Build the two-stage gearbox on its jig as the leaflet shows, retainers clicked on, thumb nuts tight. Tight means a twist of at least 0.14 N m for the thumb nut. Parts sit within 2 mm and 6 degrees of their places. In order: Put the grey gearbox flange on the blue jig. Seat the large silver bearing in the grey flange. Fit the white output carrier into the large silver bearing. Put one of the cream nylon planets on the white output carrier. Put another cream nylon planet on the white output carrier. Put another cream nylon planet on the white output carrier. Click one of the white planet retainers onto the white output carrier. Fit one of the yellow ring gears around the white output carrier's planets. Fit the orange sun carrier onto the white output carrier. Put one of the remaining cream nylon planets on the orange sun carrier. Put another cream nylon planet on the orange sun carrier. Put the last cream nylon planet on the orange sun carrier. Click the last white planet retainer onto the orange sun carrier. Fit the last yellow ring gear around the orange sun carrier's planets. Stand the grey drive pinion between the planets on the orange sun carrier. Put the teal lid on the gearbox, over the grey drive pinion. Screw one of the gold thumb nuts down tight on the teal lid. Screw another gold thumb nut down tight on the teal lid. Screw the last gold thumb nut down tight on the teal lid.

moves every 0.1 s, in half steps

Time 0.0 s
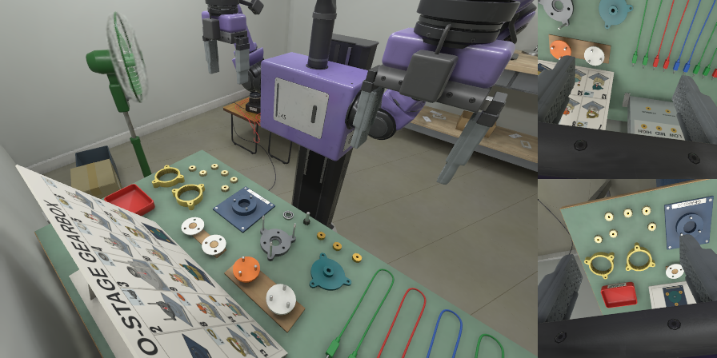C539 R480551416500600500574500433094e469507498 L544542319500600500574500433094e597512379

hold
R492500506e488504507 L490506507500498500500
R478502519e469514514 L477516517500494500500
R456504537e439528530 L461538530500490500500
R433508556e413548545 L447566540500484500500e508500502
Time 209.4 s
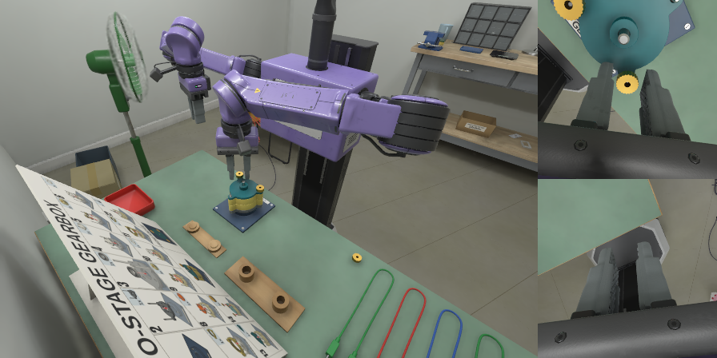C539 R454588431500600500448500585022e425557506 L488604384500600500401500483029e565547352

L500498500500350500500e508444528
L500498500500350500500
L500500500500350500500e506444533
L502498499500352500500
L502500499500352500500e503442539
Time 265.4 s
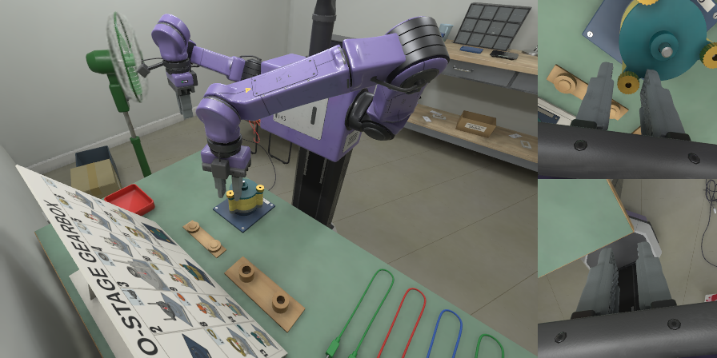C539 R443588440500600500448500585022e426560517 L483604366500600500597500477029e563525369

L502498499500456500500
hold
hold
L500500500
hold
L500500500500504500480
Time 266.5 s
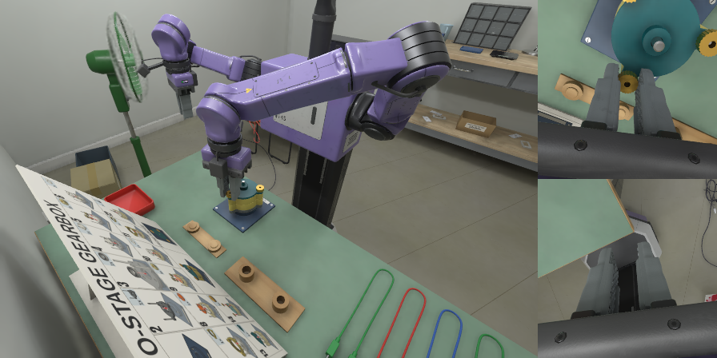C539 R443588440500600500448500585022e426561517 L483604366500600500593500462019e564527366

L500502500500638500500
L500502500500640500500e509552454
L500502500500640500500
L500502500500640500500e506554460
L500502500500642500500
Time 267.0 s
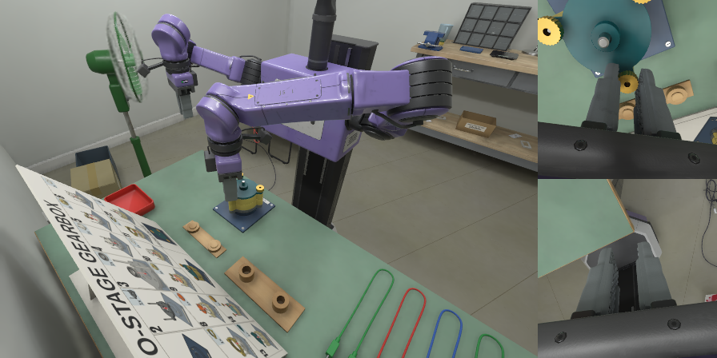C539 R443588439500600500448500585022e426560517 L483604366500600500524500403019e566536358

L500502500500642500500e503554467
L500502500500642500500
L500502500500640500500e499554473
L500502500500640500500
L500502500500642500500e497556477
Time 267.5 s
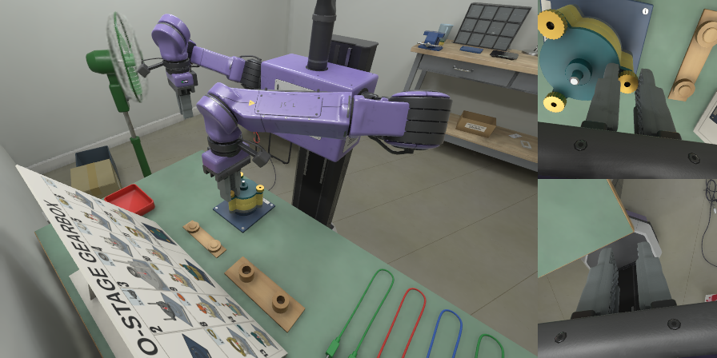C539 R443588439500600500448500585022e426561517 L483604366500600500433500425019e566546352

L500502500500642500500
L500502500502642499500
L500502500502642499500e494552485
L501502502500642500500
L501502502500642500500e493554488
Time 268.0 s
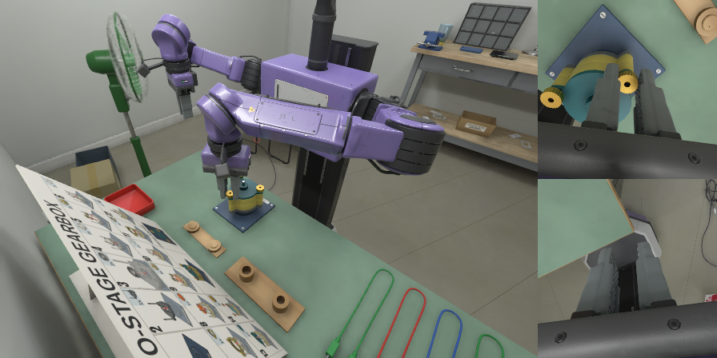C539 R443588440500600500448500585022e426561517 L483604366500600500401500513019e565556348

L501502502500640500500
L501502502500640500500e489554492
L500502500500642500500
L500502500500642500500e486556496
L500502500500644500500
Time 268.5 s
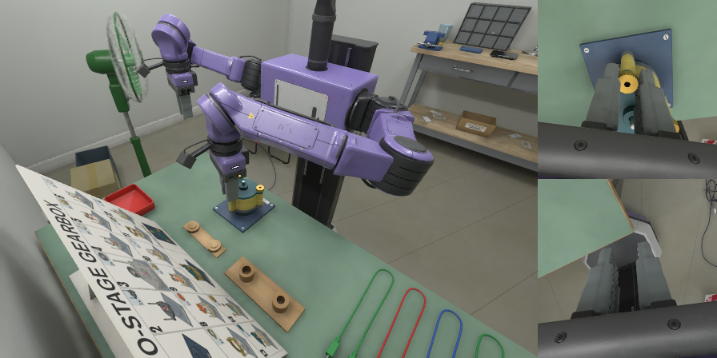C539 R443588440500600500448500585022e426561517 L483604366500600500453500588019e563566347

L500502500500640500500e488554499
L500502500500632500500
L500502500500614500500
L500502500500580500500e489532501
hold
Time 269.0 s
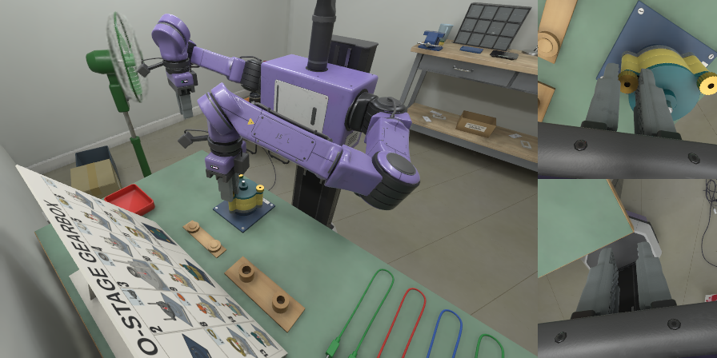C539 R443588440500600500448500585022e426561517 L483604366500600500538500592019e561575347

hold
hold
hold
hold
L500502500499516498500
L500502500499528498500
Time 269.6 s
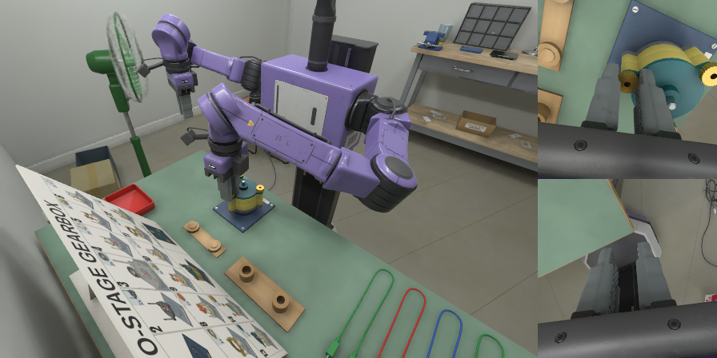C539 R443588440500600500448500585022e426561517 L483604366500600500551500586019e561576347

L500502500500528500500
hold
hold
hold
hold
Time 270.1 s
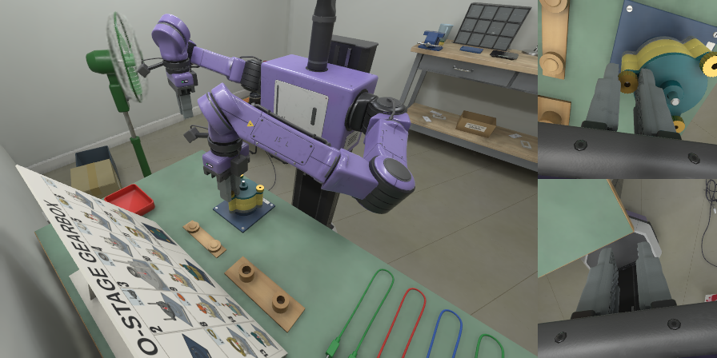C539 R443588440500600500448500585022e426561517 L483604366500600500561500579019e560577347

L500502500500500500515
L500502500500500500510
hold
hold
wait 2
L500478500500500500510
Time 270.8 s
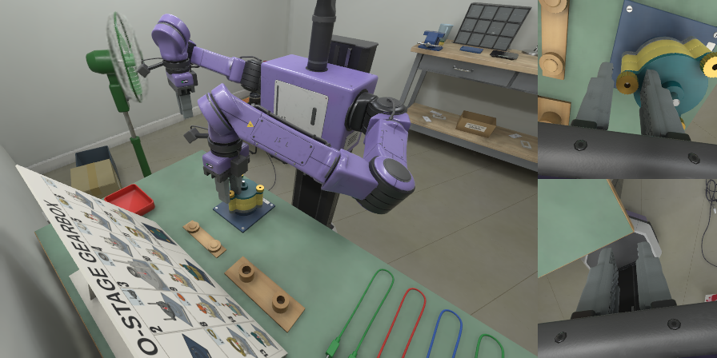C539 R443588440500600500448500585022e426561517 L483604366500600500561500579029e560577347

L503456501
L515426508500492500500
L534408516500484500500
L563402530500476500500e549414494
L588406541502472499500e567416494
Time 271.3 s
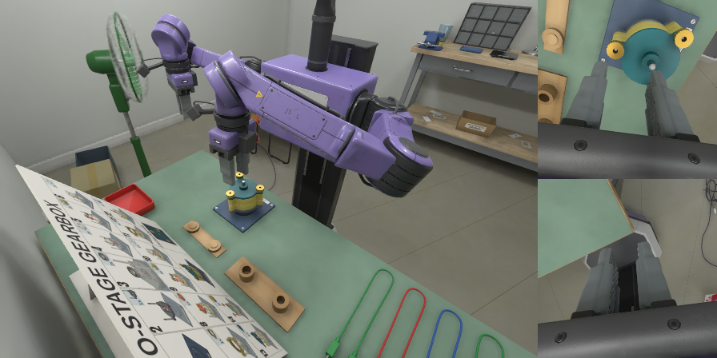C539 R443588440500600500448500585022e426561517 L489590369499600500554501584039e563566347

L606422550502470499500e583426494
L612436553501470497500e589434497
L601456548501474497500
L583472540501480497500
L553486526
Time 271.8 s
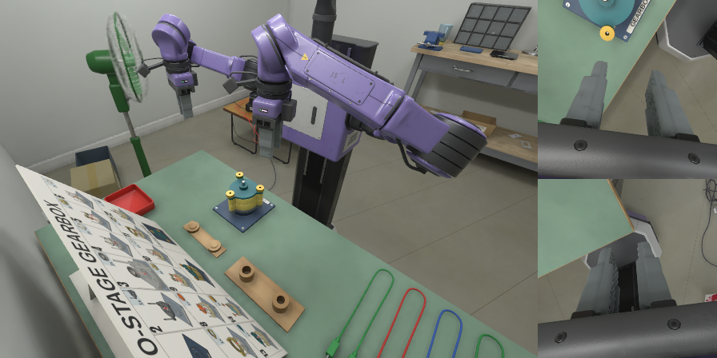C539 R443588440500600500448500585022e426560517 L508579378499600500539501592039e579554346

hold
L512498505
hold
hold
hold
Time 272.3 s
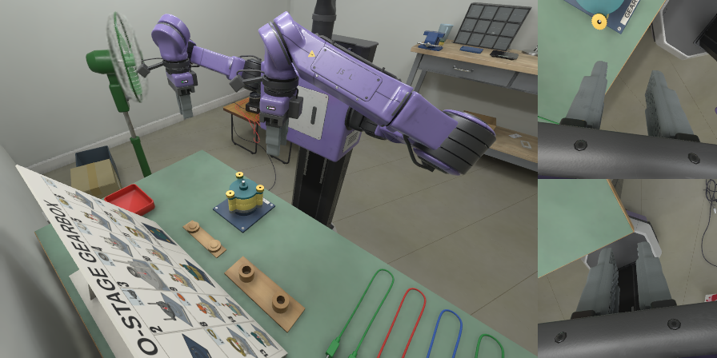C539 R443588440500600500448500585022e426560517 L511578379500600500537500593039e582553347

L500500500
hold
hold
hold
hold
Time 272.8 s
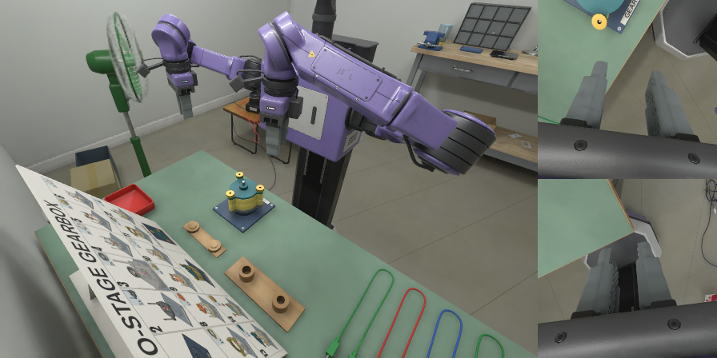C539 R443588439500600500448500585022e426560517 L510578379500600500537500593039e582553347

done
